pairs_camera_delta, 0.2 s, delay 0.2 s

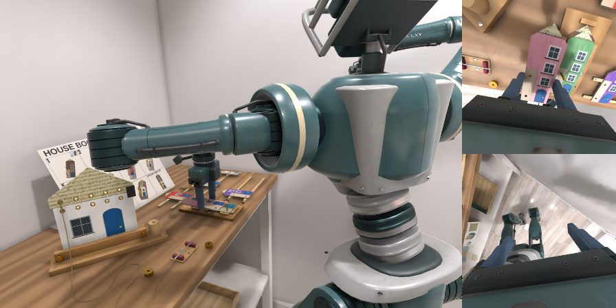R 437 -140 869, 5 96 27, 94 -14 31, 110. L -76 146 831, 4 96 27, 44 -26 86, 57. Base. Camera 438, -5 -96 -27

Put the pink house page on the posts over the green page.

L: position x=+3 y=-1 z=+5 rotation rx=+0.1 ry=+0.0 rz=+0.0 grip=-10
